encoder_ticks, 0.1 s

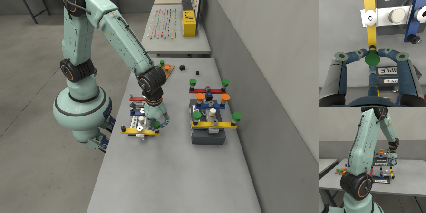R joints 31 17 108 7 47 -92, 382 -234 132, 1 0 -100, 55 84 0, 29, tips 0 -23 145, 19 11 144, -20 11 145. Torso joints 246. Base. Camera 450 -675 723, -8 68 -73, 100 8 -3
2400,2246,3272,2123,2580,1003,29,0,-23,145,19,11,144,-20,11,145,246,0,0,2048

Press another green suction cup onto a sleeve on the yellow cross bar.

2401,2249,3268,2124,2585,1002,33,0,-25,145,21,12,144,-21,12,145,246,0,0,2048
